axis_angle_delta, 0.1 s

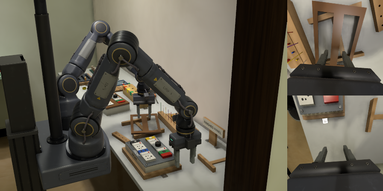R 376 -389 871, 0 0 -100, 100 1 0, 54. L 451 170 817, 0 -1 -100, -94 33 0, 46. Base. Camera -195 -1366 1576, 36 86 -36, 92 -40 -2

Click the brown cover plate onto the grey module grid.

right position: 0.0 0.0 0.0
left position: 0.0 -0.1 -0.8; rotation: 0.43 -0.53 -0.73 0.7
base: 0.0 0.0 0.0
